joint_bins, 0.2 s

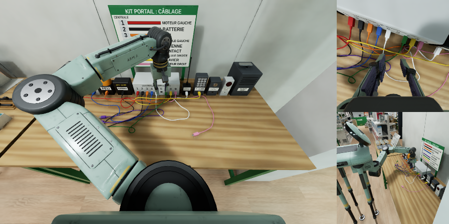R joints -60 107 79 105 -105 -93 -65, 714 38 115, 9 2 -100, 29 -96 1, 38. Torso joints 581. Base. Head 0 50. Camera 233 0 506, 64 0 -77, 0 -100 0

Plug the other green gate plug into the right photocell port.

109 127 126 129 128 125 136 81 127 128 128 128 128 128
